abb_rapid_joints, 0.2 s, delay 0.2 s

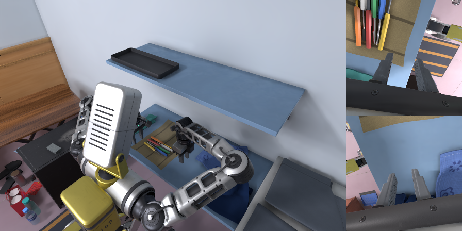R joints 123 31 -107 114 -64 80 -14, 362 -86 93, 0 0 -100, 100 -1 0, 29. L joints 98 54 -74 131 109 -103 -9, 306 178 99, -1 -2 -100, -100 -2 1, 41. Torso joints 187. Base. Camera -152 -477 873, 59 51 -63, 64 -76 -3
T_ROB_R: MoveAbsJ [123.3,30.9,-107.3,113.5,-63.5,80.1,-13.6], vmax, fine, tool0;
T_ROB_R: g_MoveTo 28.8;
T_ROB_L: MoveAbsJ [98.4,54.0,-74.3,130.5,109.3,-102.6,-9.3], vmax, fine, tool0;
T_ROB_L: g_MoveTo 40.5;
Set_torso [186.8];
Set_base [0.0,0.0,0.0];

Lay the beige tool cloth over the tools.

T_ROB_R: MoveAbsJ [125.3,44.6,-108.6,119.6,-64.9,84.8,-19.8], vmax, fine, tool0;
T_ROB_L: MoveAbsJ [97.9,37.7,-76.2,125.8,106.6,-98.5,0.6], vmax, fine, tool0;
Set_base [-0.1,0.0,0.0];
